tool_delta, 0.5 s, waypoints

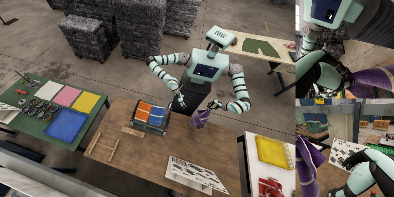R 337 862 503, 71 70 -9, -14 1 -99, 57, tips 13 4 105, 18 74 105, 3 73 105. L 503 823 434, -41 91 -9, 22 0 -98, 0, tips 14 -31 104, 18 -44 106, 3 -44 105. Base. Camera 2125, 2 85 53, 100 -2 0

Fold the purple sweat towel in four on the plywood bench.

R529518543501506511485t500509500i500492500m500493500 L500501500500500500499t501479491i499515493m501507496 B500500500
